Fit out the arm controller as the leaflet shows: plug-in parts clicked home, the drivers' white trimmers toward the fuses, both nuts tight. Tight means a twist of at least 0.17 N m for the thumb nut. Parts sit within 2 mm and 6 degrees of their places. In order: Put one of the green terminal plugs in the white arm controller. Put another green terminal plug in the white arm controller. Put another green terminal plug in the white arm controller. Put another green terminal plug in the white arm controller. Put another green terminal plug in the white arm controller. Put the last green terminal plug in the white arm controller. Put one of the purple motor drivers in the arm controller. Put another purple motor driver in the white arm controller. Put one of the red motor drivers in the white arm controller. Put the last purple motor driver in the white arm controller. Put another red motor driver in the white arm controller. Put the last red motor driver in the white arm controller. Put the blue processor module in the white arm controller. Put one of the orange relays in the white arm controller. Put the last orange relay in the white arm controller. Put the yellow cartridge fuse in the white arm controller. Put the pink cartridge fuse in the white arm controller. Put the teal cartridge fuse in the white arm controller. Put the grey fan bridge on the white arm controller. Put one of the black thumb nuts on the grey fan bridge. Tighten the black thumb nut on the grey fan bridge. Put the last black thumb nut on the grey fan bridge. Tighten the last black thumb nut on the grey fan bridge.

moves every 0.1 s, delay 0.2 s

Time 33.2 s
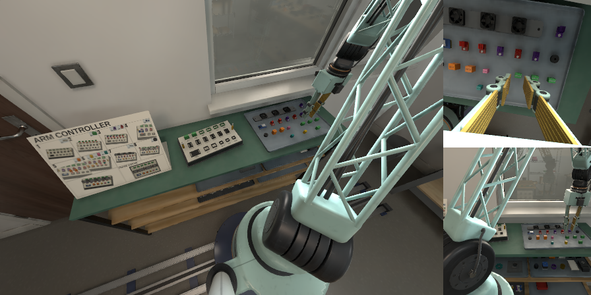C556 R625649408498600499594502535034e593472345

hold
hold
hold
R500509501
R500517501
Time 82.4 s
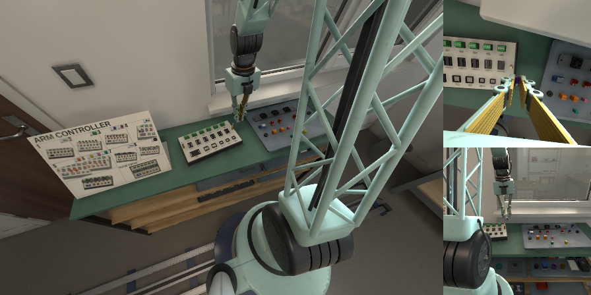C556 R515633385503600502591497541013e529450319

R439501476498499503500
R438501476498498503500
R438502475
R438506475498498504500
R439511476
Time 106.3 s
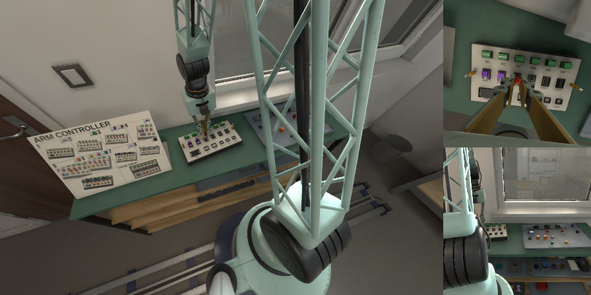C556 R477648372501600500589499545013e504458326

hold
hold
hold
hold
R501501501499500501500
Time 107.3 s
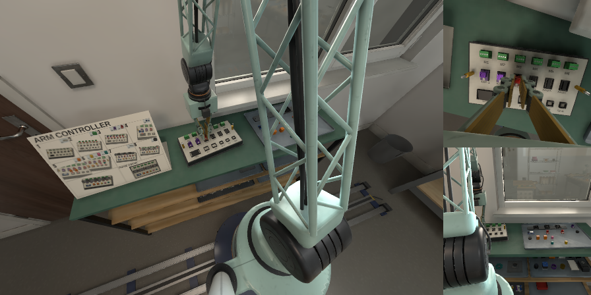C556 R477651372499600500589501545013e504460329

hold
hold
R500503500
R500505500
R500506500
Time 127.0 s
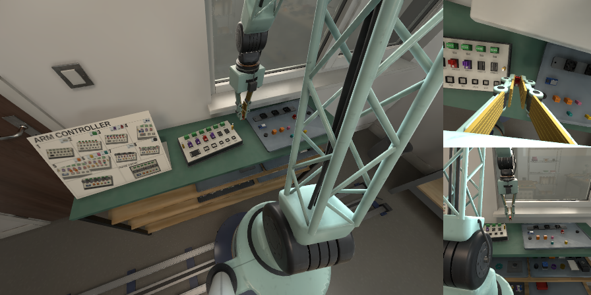C556 R520633390503600501591497542013e530451322

R458524486499498503500
R472530490
R486529495
R496523498499500503500
R500514500
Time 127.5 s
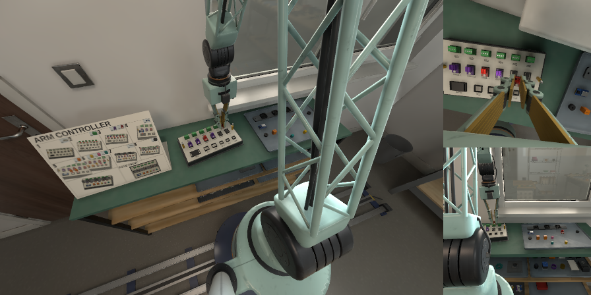C556 R497644382502600501589498545013e516457329

R500507500
R500503500
hold
R500500500
hold
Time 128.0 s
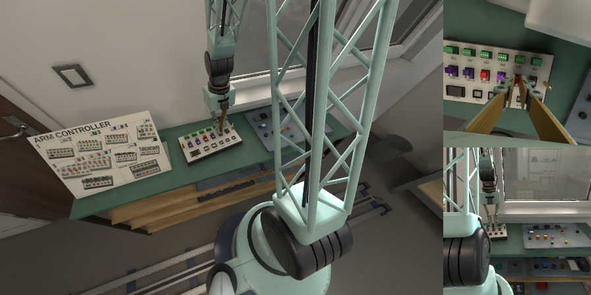C556 R497649382500600500589500545013e516459333

hold
R500501499
R500501499501500499500
R499502499
R499503500
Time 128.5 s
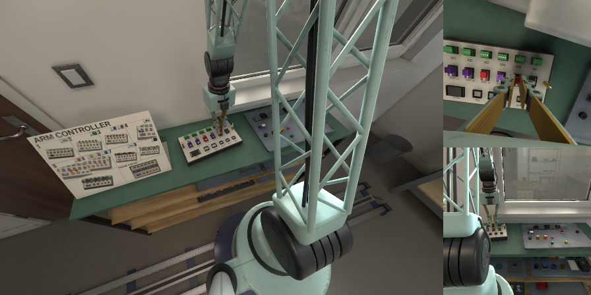C556 R497650382500600500589499545013e515459333

R500505500
R500506500
R500504500
hold
hold
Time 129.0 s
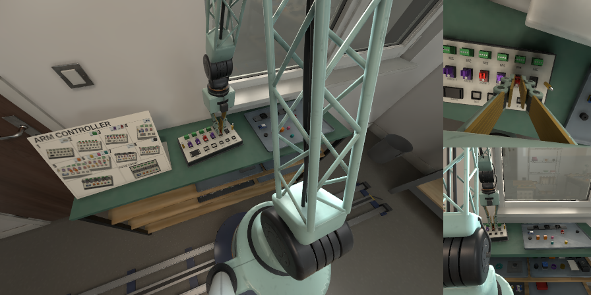C556 R497652382501600501589499545013e514460335

hold
R500502500
R500505500
R500506500
R500508499
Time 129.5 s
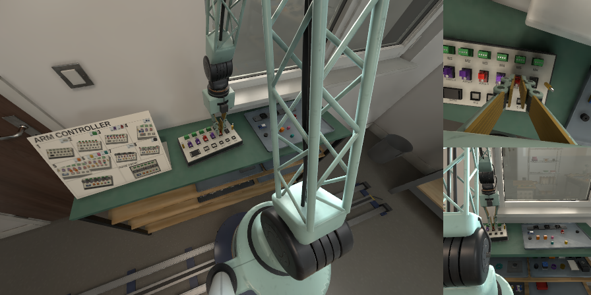C556 R497652382501600500589499545013e514461335

R500508499
hold
hold
R500503499
R500499499
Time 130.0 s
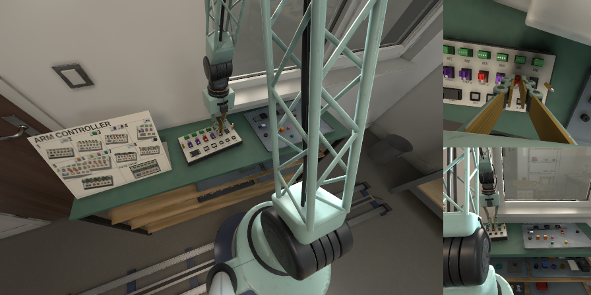C556 R497652382501600501589499545013e514461336

R500498499
hold
hold
R500500500
hold
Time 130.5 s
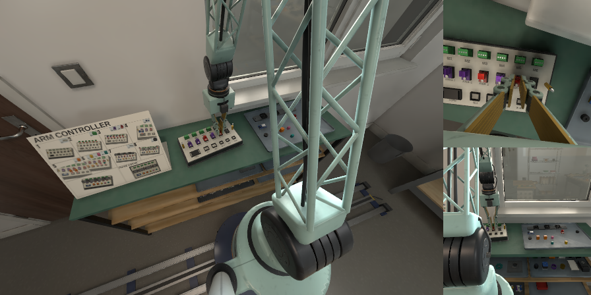C556 R497652382501600501589499545013e514461335

hold
hold
R500500500500500500510
R500500500500500500508
hold
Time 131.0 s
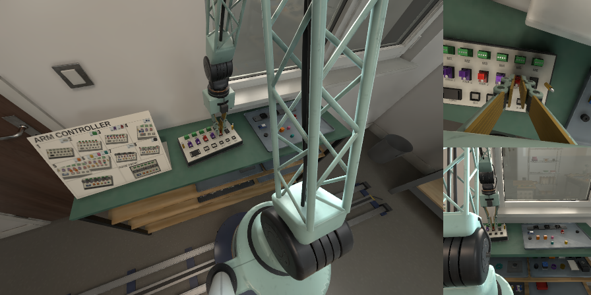C556 R497652382500600501589499545013e514461335

hold
hold
hold
R500485500
R504469500500500500505
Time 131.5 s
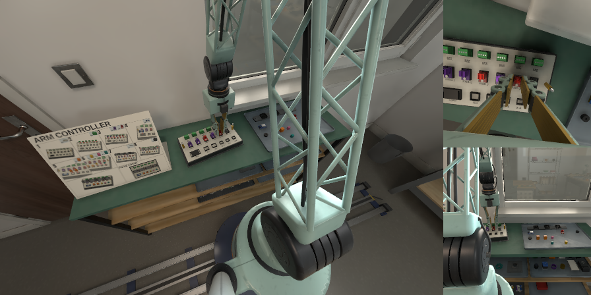C556 R497652382501600501589499545021e514461335

R518460504
R533462512500501500500
R548472517499502500500
R557484519
R561494523499502499500
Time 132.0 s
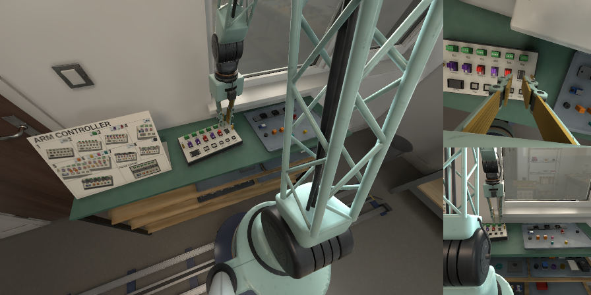C556 R510634387500600501590500544026e527452323

R562498521
R563501521500502498500
R563501521
R563501521501502497500
R563501521501502496500
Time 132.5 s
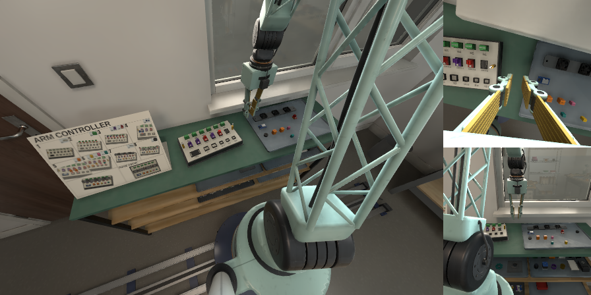C556 R543633398497600500591502542026e545453328

R563501521500502496500
R562501521
R563501521501502497500
R563501521501502497500
R563502521501502497500
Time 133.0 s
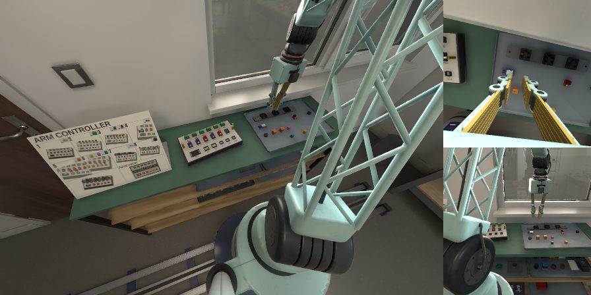C556 R576633409498600500592502539026e562458335

R562505521
R561511520501502497500
R558518519
R545530515
R529536509501501497500
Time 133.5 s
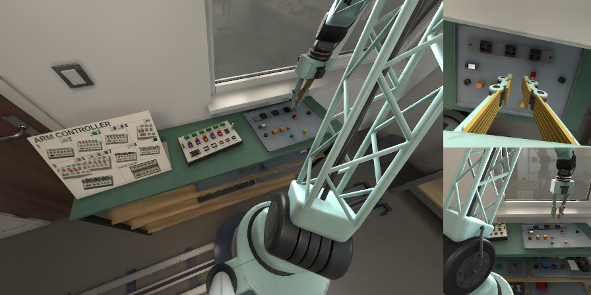C556 R609637421498600500593502536026e580467345

R514533505501501497500
R505525501
R500515500
R499508499
hold
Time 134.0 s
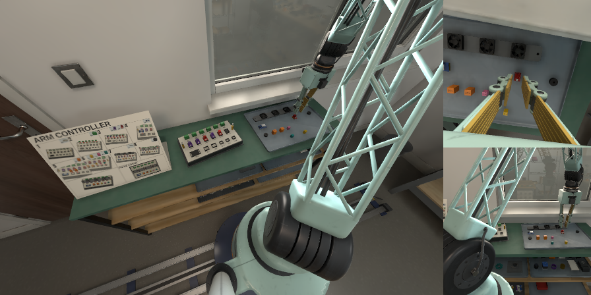C556 R616651423499600499594501535026e587476354

R501501500
R501500500500500500500
hold
R500502500
R500509501
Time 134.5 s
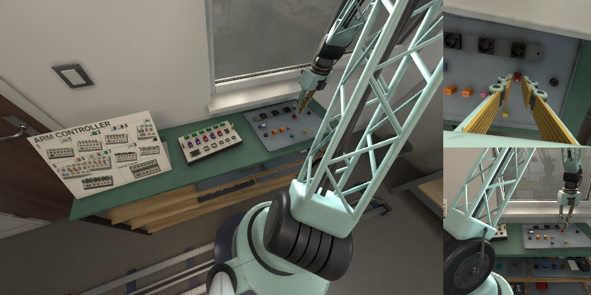C556 R616652423500600500594500535026e587476354

R500517502
R500519501
R500514500
R500509500
R500506500500500500481
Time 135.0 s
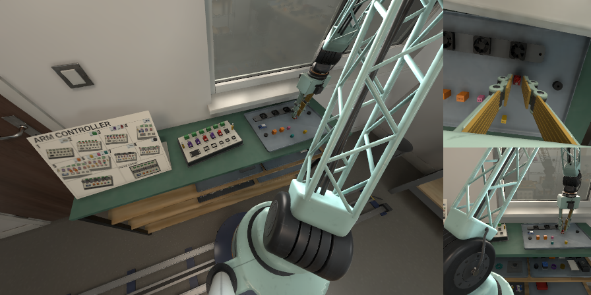C556 R616659423500600500594500535026e589480358

hold
hold
hold
hold
hold
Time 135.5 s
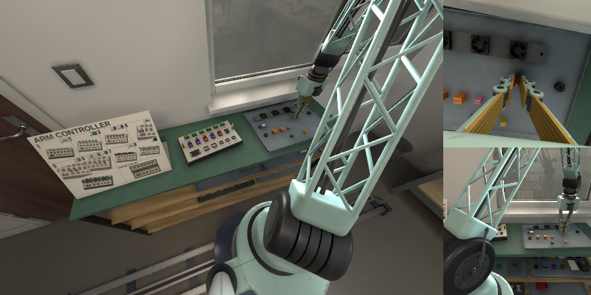C556 R616661423500600500594500535013e589481359

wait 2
R500487500
R499472500
R494456497
R486451495
R470454490499499500500
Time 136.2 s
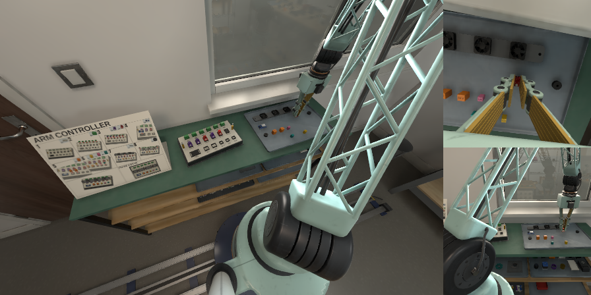C556 R616652423500600500594500535013e586475353

R456465486
R446479483499498501500
R442489480
R440497480498498502500
R440499480498498502500
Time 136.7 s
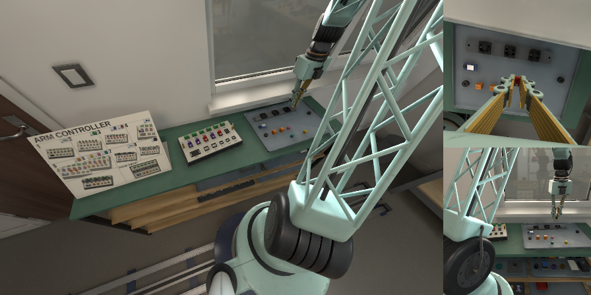C556 R595633417502600502593498537013e569461338

R440500481
R439501480499498503500
R439501480
R440501480499498502500
R439501479498498503500
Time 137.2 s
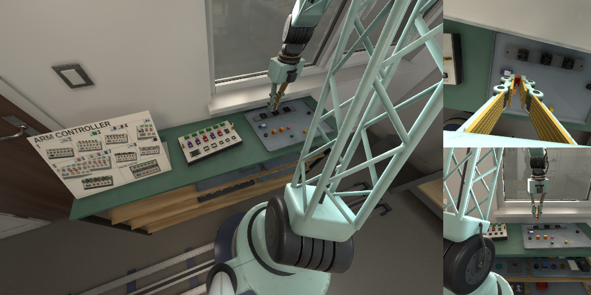C556 R563633406502600501592497540013e552455331

R439501479498498503500
R440501480499498503500
R441503480499498503500
R441507480
R444514481499498503500
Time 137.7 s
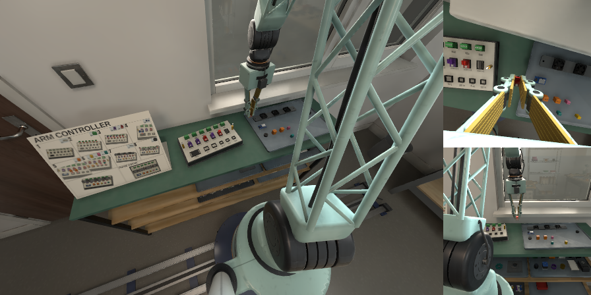C556 R530633395503600501590497543013e535452325

R456524485
R470531489
R485530494
R495523498499500503500
R500514500
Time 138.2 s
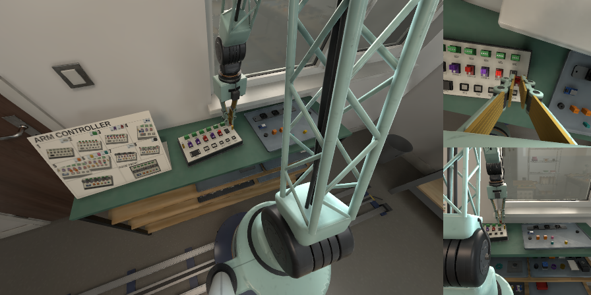C556 R507644387502600501589498545013e522457332

R500508500
hold
R500501500
hold
hold
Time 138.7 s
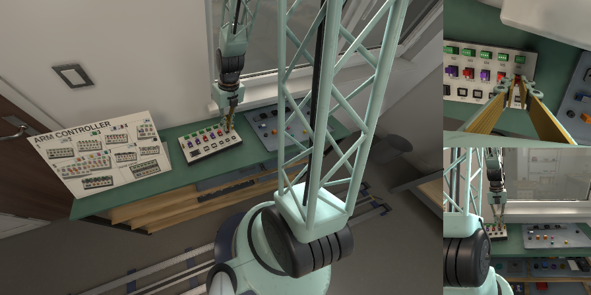C556 R507649387500600500589500545013e522459336

R500502500
R500504500500500499500
R500506500
R500506500
R500504500
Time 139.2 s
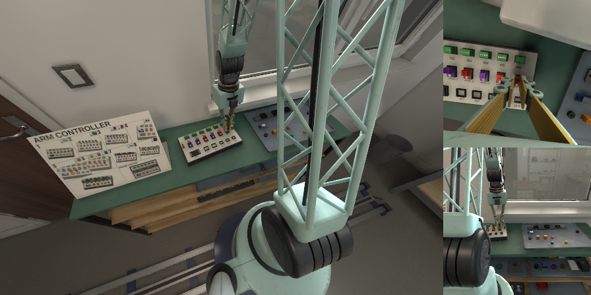C556 R507651387501600500589499545013e521460337

hold
hold
hold
R500502500
R500505500
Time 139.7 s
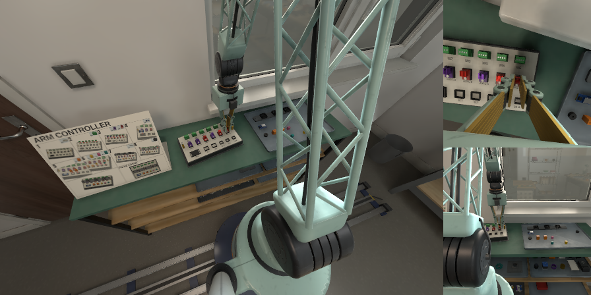C556 R507652387501600500589499545013e521461338

R500506500
R500508500
R500508500
hold
hold
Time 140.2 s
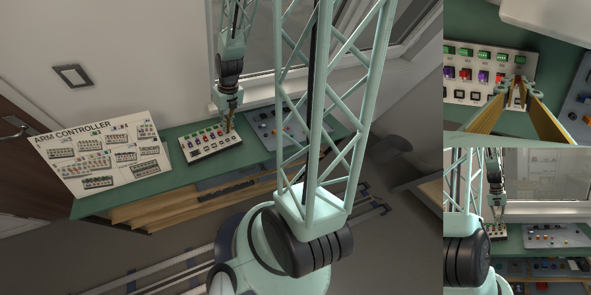C556 R506652387500600500589500545013e521461339

R500503500
R500498500
hold
R500497500
hold
